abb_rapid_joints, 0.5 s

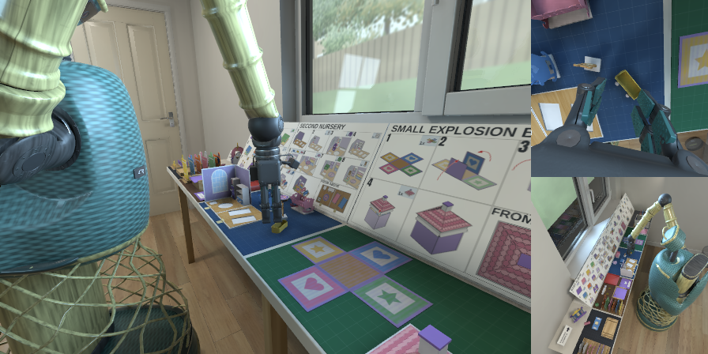R joints 141 12 30 126 -54 -34 64, 567 -55 47, 2 1 -100, 4 -100 -1, 54. Torso joints 441. Camera 567 -686 304, -2 97 -24, 100 1 -5
MoveAbsJ [141.4,12.0,30.5,126.0,-53.8,-34.4,64.4], vmax, fine, tool0;
g_MoveTo 54.2;
Set_torso [441.3];

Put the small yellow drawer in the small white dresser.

MoveAbsJ [145.5,4.6,26.5,126.8,-43.1,-29.0,88.2], vmax, fine, tool0;
